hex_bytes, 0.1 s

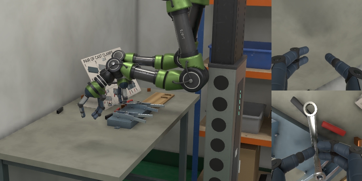R -62 686 2117, 3 100 -7, -22 7 97, 4, tips 0 -11 129, 12 10 131, -12 10 131. L -202 621 1765, -25 97 5, -86 -20 -47, 34, tips 0 26 146, 12 -25 147, -12 -25 147. Base. Camera 1549, 0 28 96, 100 0 0

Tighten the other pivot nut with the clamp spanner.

7E980B80F800800800FFF800800800800800800800800800800800800800800800BAA800800800800800800800800800800800800
